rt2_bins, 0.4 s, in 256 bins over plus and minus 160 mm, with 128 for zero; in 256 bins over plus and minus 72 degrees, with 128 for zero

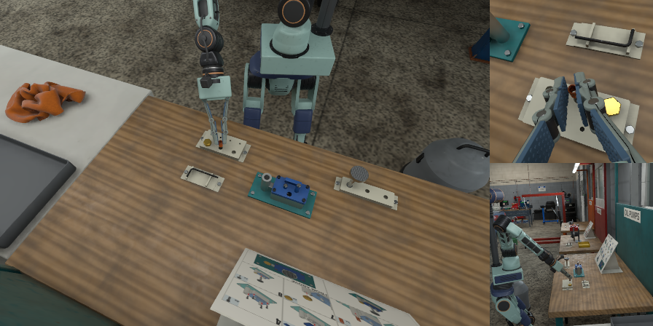R 426 -232 71, 67 11 -73, 18 -98 2, 12. Base. Camera 888 -139 681, -52 -1 -85, -4 100 1

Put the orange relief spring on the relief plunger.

0 164 167 150 110 134 128 255 128 128 128
